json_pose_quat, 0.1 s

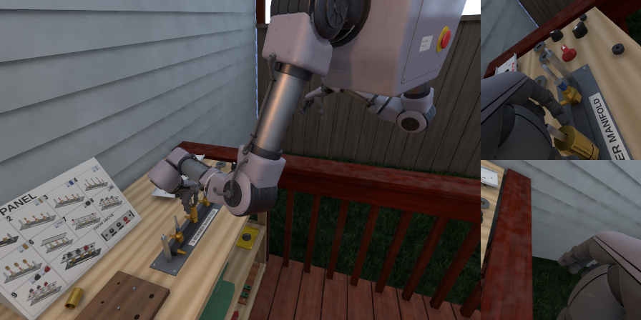R 399 -330 286, -1 0 -100, 100 0 -1, 96, tips 15 -12 123, 26 105 124, 5 106 125, -16 106 122, -40 102 103. L 418 326 100, -2 0 -100, -66 75 1, 21, tips 15 -21 124, 23 -71 125, 5 -43 72, -11 -41 64, -27 -38 58. Base. Camera -262 617 686, 69 -54 -49, -63 -77 -4
{"right": {"position": [0.399, -0.330, 0.286], "rotation": [0.003, -0.706, -0.708, 0.001], "gripper": 0.096, "thumb": [0.015, -0.012, 0.123], "index": [0.026, 0.105, 0.124], "middle": [0.005, 0.106, 0.125], "ring": [-0.016, 0.106, 0.122], "little": [-0.040, 0.102, 0.103]}, "left": {"position": [0.418, 0.326, 0.100], "rotation": [0.010, 0.351, -0.936, -0.004], "gripper": 0.021, "thumb": [0.015, -0.021, 0.124], "index": [0.023, -0.071, 0.125], "middle": [0.005, -0.043, 0.072], "ring": [-0.011, -0.041, 0.064], "little": [-0.027, -0.038, 0.058]}, "base": [0.000, 0.000, 0.000]}

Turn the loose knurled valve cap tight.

{"right": {"rotation": [0.002, -0.706, -0.708, 0.001]}, "left": {"rotation": [0.004, 0.588, -0.809, 0.001], "index": [0.023, -0.071, 0.126], "middle": [0.005, -0.043, 0.074], "ring": [-0.012, -0.041, 0.065], "little": [-0.027, -0.038, 0.059]}}
